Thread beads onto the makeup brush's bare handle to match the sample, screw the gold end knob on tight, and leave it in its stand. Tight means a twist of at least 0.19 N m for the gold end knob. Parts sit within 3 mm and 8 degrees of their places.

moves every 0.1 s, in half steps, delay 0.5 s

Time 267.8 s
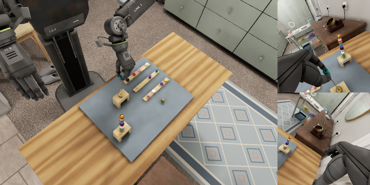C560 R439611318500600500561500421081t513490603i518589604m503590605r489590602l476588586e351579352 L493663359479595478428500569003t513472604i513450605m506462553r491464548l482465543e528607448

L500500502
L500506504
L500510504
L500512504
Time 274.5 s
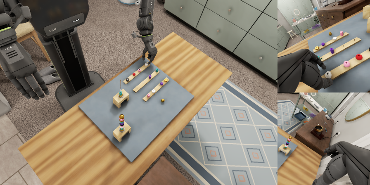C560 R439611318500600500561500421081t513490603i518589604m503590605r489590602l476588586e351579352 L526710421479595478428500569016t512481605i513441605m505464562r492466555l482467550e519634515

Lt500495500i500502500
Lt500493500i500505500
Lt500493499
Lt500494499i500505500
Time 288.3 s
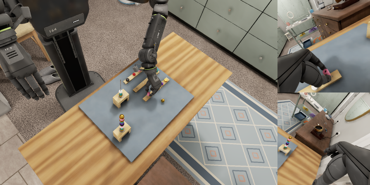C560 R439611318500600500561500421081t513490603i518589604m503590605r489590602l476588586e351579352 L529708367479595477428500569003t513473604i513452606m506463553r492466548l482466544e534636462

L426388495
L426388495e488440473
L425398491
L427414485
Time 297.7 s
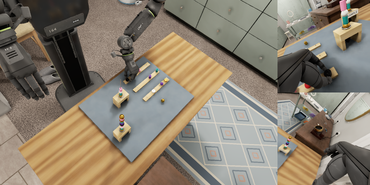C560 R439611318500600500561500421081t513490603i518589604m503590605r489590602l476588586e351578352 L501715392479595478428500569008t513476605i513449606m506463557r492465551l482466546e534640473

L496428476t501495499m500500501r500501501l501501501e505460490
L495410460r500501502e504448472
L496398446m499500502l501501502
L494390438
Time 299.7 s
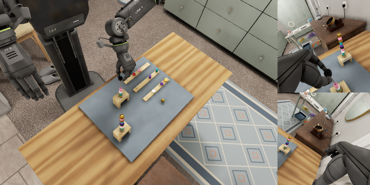C560 R439611318500600500561500421081t513490603i518589604m503590605r489590602l476588586e351578352 L494664360479595478428500569008t513476605i513449605m505463556r492465550l482466546e530611448

L500512504
L500512504
hold
hold
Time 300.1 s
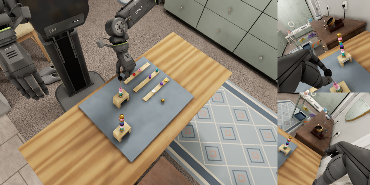C560 R439611318500600500561500421081t513490603i518589604m503590605r489590602l476588586e351578352 L494664360479595478428500569008t513476605i513449605m505463556r492465550l482466546e530612448

hold
L498502502
L498514502
L498528502
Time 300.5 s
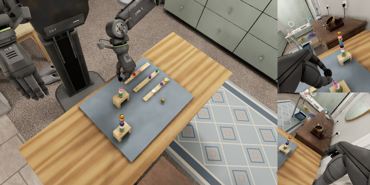C560 R439611318500600500561500421081t513490603i518589604m503590605r489590602l476588586e351579352 L494666360479595478428500569008t513476605i513449605m505463556r492465550l482466546e530612448

L500550502
L500564502
L500568504e503536488
L498560504e501530488
L498546502
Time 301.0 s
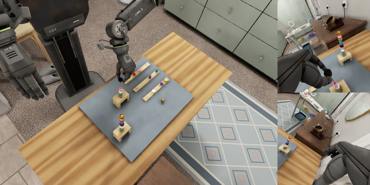C560 R439611318500600500561500421081t513490603i518589604m503590605r489590602l476588586e351579352 L494667360479595478428500569008t513476605i513449605m505463556r492465550l482466546e530612447

L498532502t500496499i500504499m500500501
L500518502t500499500i500501500
Lt500501500i500499500m500500499
Lt500501500i500499500m500500499
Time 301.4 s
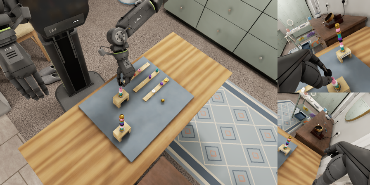C560 R439611318500600500561500421081t513490603i518589604m503590605r489590602l476588586e351578352 L494677360479595478428500569008t513476605i513449605m505463556r492465550l482466546e530618446

Lt500502500i500498500
Lt500503500i500498500
Lt500505500i500494500m500500501r500500501l500500501
Lt500502500m500501503r500500502l500501502
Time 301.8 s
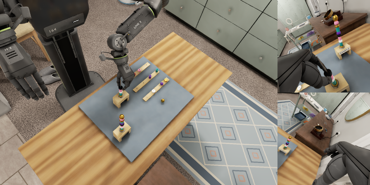C560 R439611318500600500561500421081t513490603i518589604m503590605r489590602l476588586e351578352 L494684360479595478428500569008t513476605i513448605m505463557r492465550l482466546e530621445

hold
Lm500501503r500500502l500501502
Lm500501503
Lm500500502r500500502l500500501
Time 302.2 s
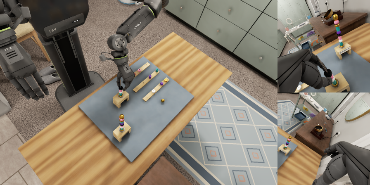C560 R439611318500600500561500421081t513490603i518589604m503590605r489590602l476588586e351578352 L494684360479595478428500569011t513478605i513447605m505463556r492465550l482466546e530622445

Lm500500502l500500502
Lm500499501
Lm500499501r500501501
Lm500499501
Lr500501501
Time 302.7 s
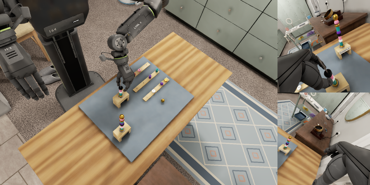C560 R439611318500600500561500421081t513490603i518589604m503590605r489590602l476588586e351578352 L494684360479595478428500569016t513481605i513441606m505465560r492465553l482467548e530622445

L507498510
L518494523
L539496540
L560502556e519500581
L580516565e518508595
L594534564e514520597
L600550562e510526594
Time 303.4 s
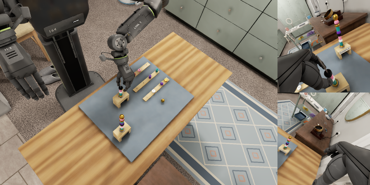C560 R439611318500600500561500421081t513490603i518589604m503590605r489590602l476588586e351578352 L494684360479595478428500569016t513481605i513441606m505463562r492466555l482467550e531622445

L604558557e506528588
L604558557e501522580
Re502504498 L604558557
L604558557
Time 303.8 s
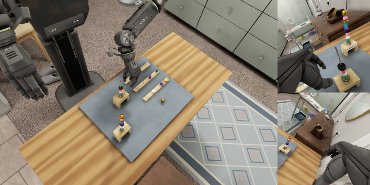C560 R439611318500600500561500421081t513490603i518589604m503590605r489590602l476588586e351579352 L503684368479595477428500569016t513481605i513441606m505463562r492466555l482467550e533622457

L602558557e493520549
L591550550
L573540541
L548526527e497512514
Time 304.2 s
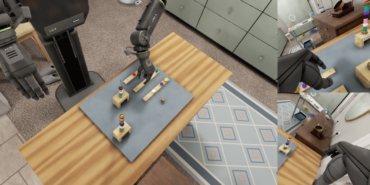C560 R439611318500600500561500421081t513490603i518589604m503590605r489590602l476588586e351578352 L520693378478595478428500569016t513481605i513441606m505463562r492466555l482467550e535626472

L525512514e498512506
L508504505
hold
hold
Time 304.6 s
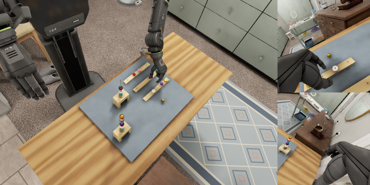C560 R439611318500600500561500421081t513490603i518589604m503590605r489590602l476588586e351578352 L538703387478595478428500569016t513481605i513441606m505463562r492466555l482467550e534630482

hold
hold
hold
L496498500
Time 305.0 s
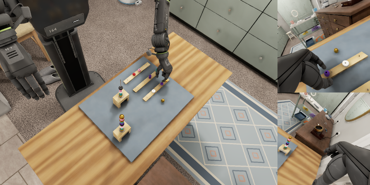C560 R439611318500600500561500421081t513490603i518589604m503590605r489590602l476588586e351579352 L544707390478595478428500569016t513481605i513441606m505463562r492466555l482467550e533631484

hold
L496498500
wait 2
L508508493
L519518489
L523530484
L521532487
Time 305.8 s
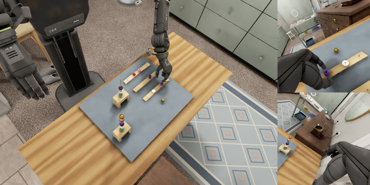C560 R439611318500600500561500421081t513490603i518589604m503590605r489590602l476588586e351579352 L544707390479595478428500569016t513481605i513441606m505463562r492466555l482467550e533632484

L512532493
L504528498
L500520502
hold
L498502502
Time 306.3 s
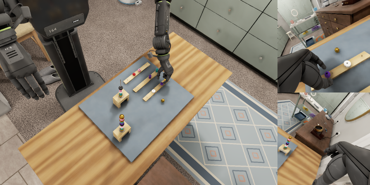C560 R439611318500600500561500421081t513490603i518589604m503590605r489590602l476588586e351579352 L547709388478595478428500569016t513481605i513441606m505463562r492466555l482467550e534632481

Lt500496500i500503500
Lt500493500i500505500
Li500505500
Lt500494500i500506500
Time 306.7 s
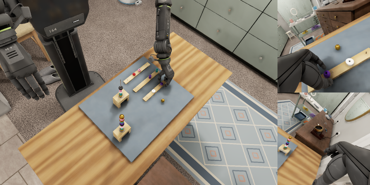C560 R439611318500600500561500421081t513490603i518589604m503590605r489590602l476588586e351579352 L548715387478595478428500569016t513481605i513441606m505463562r492466555l482467550e534635478

Lt500494500i500506500
Lt500497499i500503499
Lt500494498i501506498l500500499
Lt500489496i501510496m500500497r500500498l501500498
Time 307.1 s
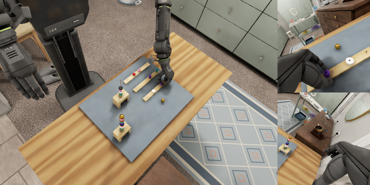C560 R439611318500600500561500421081t513490603i518589604m503590605r489590602l476588586e351579352 L548715387479595478428500569012t513478605i513443606m505463562r492466555l482467550e534635478

Li501509497
Li501509497r500500497l501500498
Lt500492498i501508498m500500497l501500498
Lt501495499i501505499r500500498l500500498
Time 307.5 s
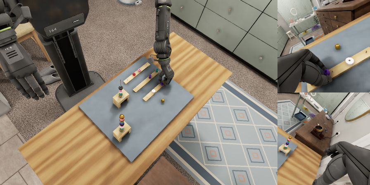C560 R439611318500600500561500421081t513490603i518589604m503590605r489590602l476588586e351579352 L548715387479595478428500569007t513474605i513447606m505463562r492466555l482467550e534635478

Lm500500497r500500498
Lr500499499l500499499
Lt500495499
L498490500
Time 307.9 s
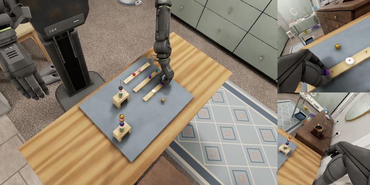C560 R439611318500600500561500421081t513490603i518589604m503590605r489590602l476588586e351579352 L548715387479595478428500569005t513473604i513448605m505463560r492466554l483467548e534635478

L496474500
L488456497
L473442490
L453430479
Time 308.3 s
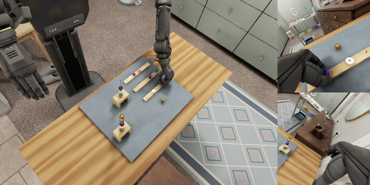C560 R439611318500600500561500421081t513490603i518589604m503590605r489590602l476588586e351579352 L548715387479595478428500569006t513473605i513447606m505463556r492466551l482467546e534635478

L430420468i500505499m500500501e504472494
Re502496500 L413414462e503468482
L405410458t501493498i501506498r499499499e502466470
Re502504498 L403408458t501492498i501508498m500500499l500500499e504466464
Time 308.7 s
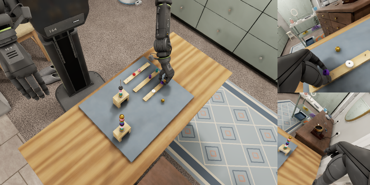C560 R439611318500600500561500421081t513490603i518589604m503590605r489590602l476588586e351579352 L547711387479595478428500569006t513474605i513448606m505463556r492466551l483466546e534634479

L403408458t501491497i501508497r499499498e501464454
L401406458t501490497i501509497m500500498l500499499
L401410458m500500498r500499498l500499498
L401408458r500499498
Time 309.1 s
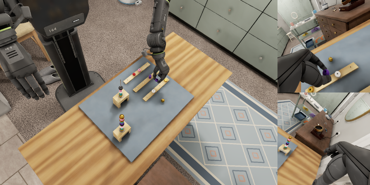C560 R439611318500600500561500421081t513490603i518589604m503590605r489590602l476588586e351578352 L538699383479595478428500569006t513474605i513447606m505463557r492466551l483466546e534629479

L403408458m500499498
L405416456e485448423
L411432456e481452419
L421454455e479460421
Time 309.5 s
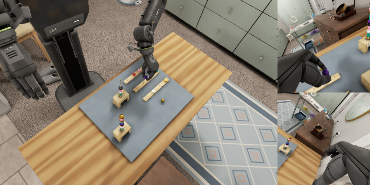C560 R439611318500600500561500421081t513490603i518589604m503590605r489590602l476588586e351579352 L522684375479595477428500569005t513473604i513448605m505463556r491465549l482466545e534623472

L437478456
L456494465
hold
L492502495t501492498i501508498
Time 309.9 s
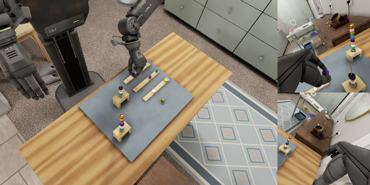C560 R439611318500600500561500421081t513490603i518589604m503590605r489590602l476588586e351579352 L506669368479595478427500569005t513473604i513448605m505462553r491464548l482465543e533616461

Lt501495499i501505499m500500501
Lm500501502r500501501l500501501
Lt500495499m500501503r500501502l500501502
hold
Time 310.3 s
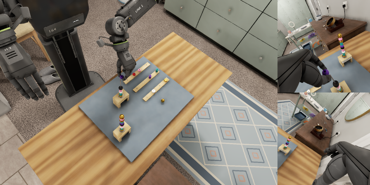C560 R439611318500600500561500421081t513490603i518589604m503590605r489590602l476588586e351579352 L494663360479595478428500569005t513473604i513448605m505462553r491464548l482465543e529610448

hold
hold
L502498504
hold
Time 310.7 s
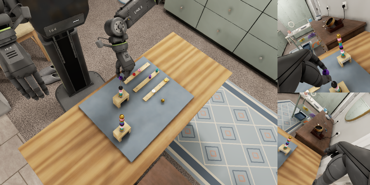C560 R439611318500600500561500421081t513490603i518589604m503590605r489590602l476588586e350579352 L493664359479595478428500569005t513473605i513447606m505463554r491465548l482466544e529611447

hold
hold
hold
L496502502
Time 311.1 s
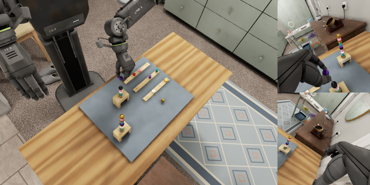C560 R439611318500600500561500421081t513490603i518589604m503590605r489590602l476588586e350579352 L493664359479595478428500569005t513473605i513447606m505463556r491465550l482466545e529611447

L494504502
L492508503
L494508502
L498510502
L500510504
L500508504
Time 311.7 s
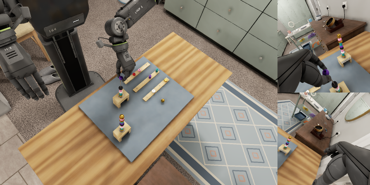C560 R439611318500600500561500421081t513490603i518589604m503590605r489590602l476588586e350579352 L493664359479595478428500569005t513473605i513447606m505463556r491465550l482466545e529611447

hold
hold
hold
L498518502
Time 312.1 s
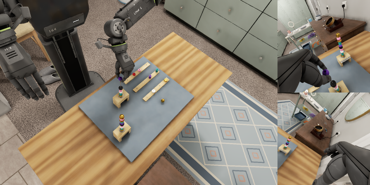C560 R439611318500600500561500421081t513490603i518589604m503590605r489590602l476588586e351579352 L493665359479595478428500569005t513473605i513447606m505463556r491465550l482466545e529611447

L498540502
L498562502e503530488
L500572502e503534488
L500562502
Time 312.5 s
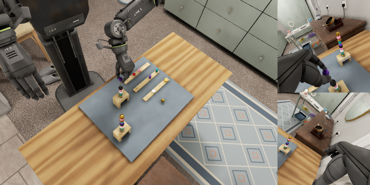C560 R439611318500600500561500421081t513490603i518589604m503590605r489590602l476588586e351579352 L493666360479595478428500569005t513473605i513447606m505463556r491465550l482466545e529612447

L498546502t501496499i500504499m500500501r500500501
L498524502t500499500i500501500
Lt500501500i500499500m500500499r500500499
Lt500501500i500499500m500500499r500500499
